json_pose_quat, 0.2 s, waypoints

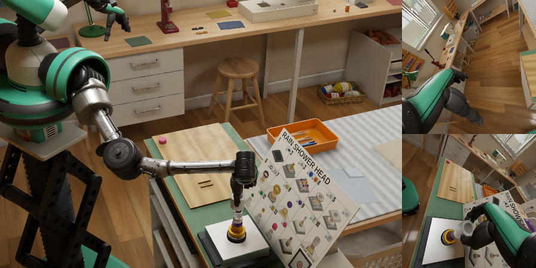R 125 -706 211, 1 1 -100, 85 53 1, 35, tips 16 21 125, 24 71 126, 7 72 125, -10 43 56, -22 42 51. L 454 87 404, 0 0 -100, -100 0 0, 96, tips 15 12 123, 21 -106 124, 4 -106 125, -13 -107 122, -28 -104 102. Base. Camera -844 -1313 1189, 66 50 -56, 61 -80 0
{"right": {"position": [0.125, -0.706, 0.211], "rotation": [0.000, -0.482, -0.876, -0.008], "gripper": 0.035, "thumb": [0.016, 0.021, 0.125], "index": [0.024, 0.071, 0.126], "middle": [0.007, 0.072, 0.125], "ring": [-0.010, 0.043, 0.056], "little": [-0.022, 0.042, 0.051]}, "left": {"position": [0.454, 0.087, 0.404], "rotation": [0.000, -0.707, 0.707, 0.001], "gripper": 0.096, "thumb": [0.015, 0.012, 0.123], "index": [0.021, -0.106, 0.124], "middle": [0.004, -0.106, 0.125], "ring": [-0.013, -0.107, 0.122], "little": [-0.028, -0.104, 0.102]}, "base": [0.000, 0.000, 0.000]}

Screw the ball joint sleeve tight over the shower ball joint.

{"right": {"position": [0.122, -0.709, 0.209], "rotation": [0.002, -0.478, -0.878, -0.003], "gripper": 0.020, "thumb": [0.016, 0.036, 0.122], "index": [0.023, 0.064, 0.124], "middle": [0.006, 0.064, 0.123], "ring": [-0.010, 0.044, 0.056]}, "left": {"position": [0.453, 0.088, 0.404]}, "base": [0.000, 0.000, -0.001]}
